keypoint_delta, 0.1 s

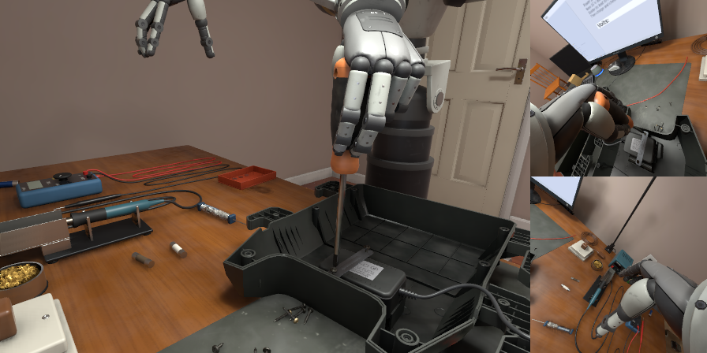R -127 -28 537, 0 100 0, -77 0 -63, 81, tips 13 -10 103, 18 89 104, 3 90 105, -11 90 102, -24 88 86. L 73 60 300, -13 99 6, -4 -7 100, 20, tips 12 -24 104, 20 -55 105, 6 -57 104, -9 -36 47, -18 -35 43. Camera 254, 0 30 95, 100 -1 0

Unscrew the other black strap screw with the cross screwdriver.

R499502500501500500501501500 L496501495524501495499499530t501480493i498508498m499508497r500500500l500500500
